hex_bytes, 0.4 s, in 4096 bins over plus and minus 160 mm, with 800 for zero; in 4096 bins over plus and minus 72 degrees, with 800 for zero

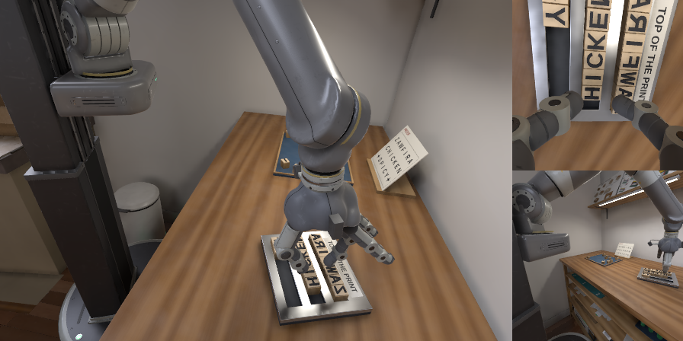R 128 399 344, 12 99 2, 98 -12 18, 29, tips 0 -27 176, 30 122 159, 0 25 178, -30 118 163. Base. Camera 484, 3 53 85, 100 -5 0

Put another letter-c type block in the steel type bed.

C33A188168138445B2CD480080080080081E7DF80080080080080C7FD800800800
